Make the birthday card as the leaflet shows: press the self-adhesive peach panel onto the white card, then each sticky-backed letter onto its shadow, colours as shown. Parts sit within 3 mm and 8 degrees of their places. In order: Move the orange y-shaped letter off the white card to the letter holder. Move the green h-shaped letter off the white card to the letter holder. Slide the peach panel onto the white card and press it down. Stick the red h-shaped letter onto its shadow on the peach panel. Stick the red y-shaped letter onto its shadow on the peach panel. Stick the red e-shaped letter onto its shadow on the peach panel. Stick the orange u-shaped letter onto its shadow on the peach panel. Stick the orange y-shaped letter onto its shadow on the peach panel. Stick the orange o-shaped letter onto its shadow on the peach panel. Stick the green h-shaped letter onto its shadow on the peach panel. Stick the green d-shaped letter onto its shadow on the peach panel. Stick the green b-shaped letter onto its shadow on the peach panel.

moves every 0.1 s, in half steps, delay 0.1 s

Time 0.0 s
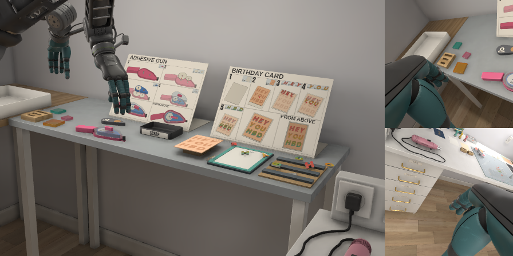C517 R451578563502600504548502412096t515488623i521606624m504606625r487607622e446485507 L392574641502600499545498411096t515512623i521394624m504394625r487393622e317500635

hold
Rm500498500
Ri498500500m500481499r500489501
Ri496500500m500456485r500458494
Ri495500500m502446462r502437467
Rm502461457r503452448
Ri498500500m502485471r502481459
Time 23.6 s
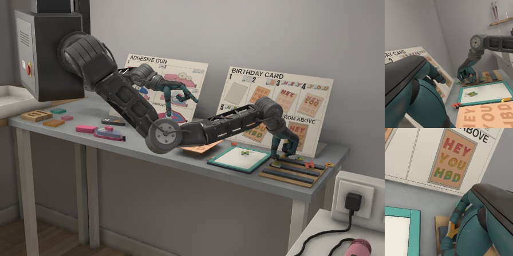C517 R582640624496600506586501551014t517526606i517566608m506545563r490543556e481607576 L494608670540578452415551513072t515512623i515394624m506456575r490460566e389602758

R498502499t500503499i501495498
R498500499t500501500i500498500
Rt500499500i500501500
R500500500t500496500i500503500
R500498500t500494501i500504499
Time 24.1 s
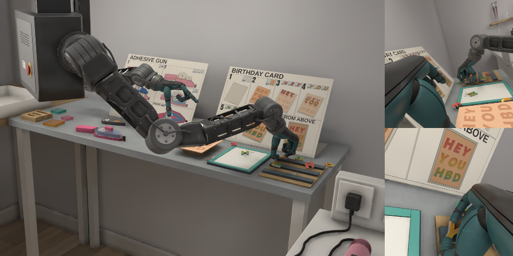C517 R582640624495600505586501551016t517526606i517568608m506545563r490543556e481607576 L494608670540578452415551513072t515512623i515394624m506456575r490460566e389602758

R500496500t499493500i499507499m500499505r500498504
R500490500t498494500i499505500m500498507r500497506
R500486500t499496499m500499507r500498508
R502488501m500500506
Rt500499500r500500504
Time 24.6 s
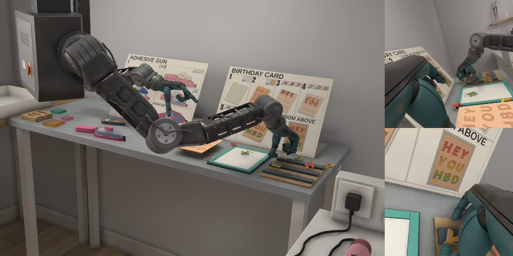C517 R582638624496600505586501551026t516517606i516574608m506543571r490540563e482607576 L494608670540578452415551513072t515512623i515394624m506456575r490460566e389602758

Rt500501500
Rm500500501
R496498500500502500500t501505500i501497500
R481488505498510499500t500502500
R458480514498522499500t500503500i500497500
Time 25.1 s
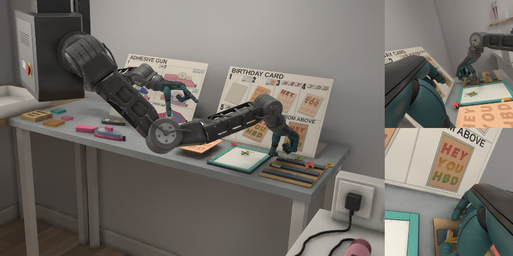C517 R581638624496600505587501550023t517520607i517573608m506543574r490540566e482607576 L494608670540578452415551513072t515512623i515394624m506456575r490460566e389602758

R426482525498540499500t500501499i500498499
R402488531496554499500t501502500i500499500
R389496536496560499500t500501500i500498500
R394502534496560499500i500501500
R416510527496548500500i500501500
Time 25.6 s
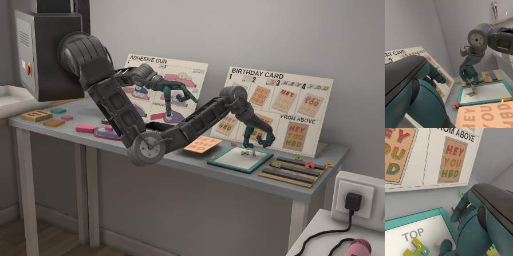C517 R559634630499600503600501509019t517523606i517570607m506543574r490540566e469618575 L494608670540578452415551513072t515512623i515394624m506456575r490460566e389602758

R443516519497532501500
R471514508497516501500
R490506503
hold
hold
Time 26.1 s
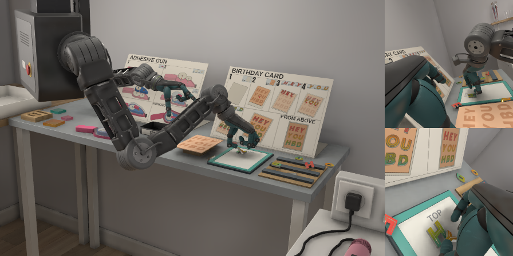C517 R549637633500600501599501488020t516523606i517571607m506543574r490540566e461623579 L494608670540578452415551513072t515512623i515394624m506456575r490460566e389602758

hold
hold
hold
R499498504500512500500
R495498507500528500500
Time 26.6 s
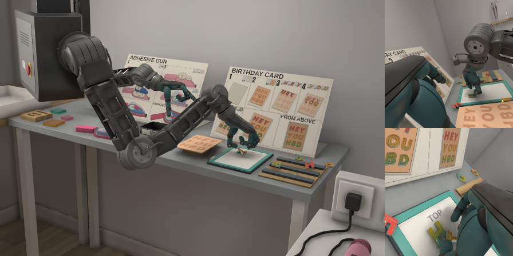C517 R549637633499600500599501487020t516523606i517571607m506543574r490540566e462623579 L494608670540578452415551513072t515512623i515394624m506456575r490460566e389602758

R489498513500546500500
R486500514499558502500
R488502515499550502500
R492502510500536500500
R497502503500518500500
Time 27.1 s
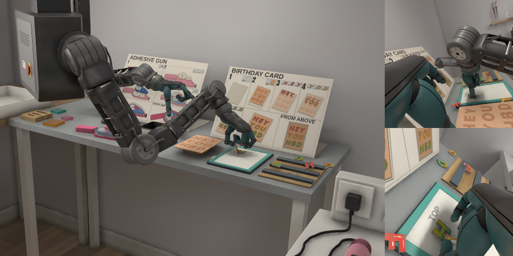C517 R546637637498600501585502448020t516523606i517571607m506543574r490540566e462624591 L494608670540578452415551513072t515512623i515394624m506456575r490460566e389602758

hold
R500500500
hold
R499498502
R500492500
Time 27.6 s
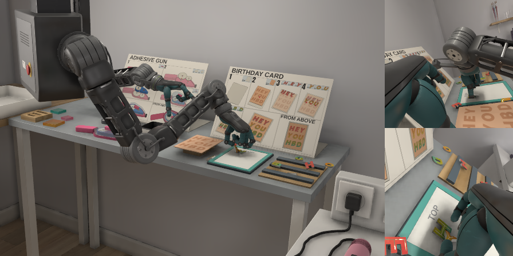C517 R545637637498600501583502444020t516523606i517571607m506543574r490540566e462624594 L494608670540578452415551513072t515512623i515394624m506456575r490460566e389602758

R500484500e510494497
R501476498
R505470498500498500500
R522470487500482500500
R540476475500462500500
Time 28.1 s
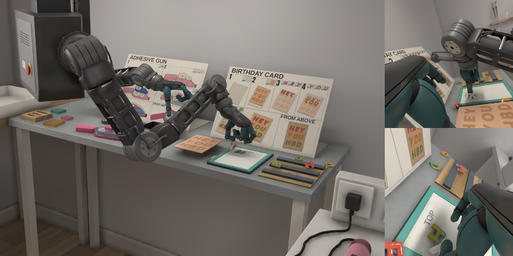C517 R546632637498600501584502446020t516523606i517571607m506543574r490540566e464622594 L494608670540578452415551513072t515512623i515394624m506456575r490460566e389602758

R549486468500452500500
R551496468500450500500
R550502470500450500500
R550504470501452498500
R549504468503452499500
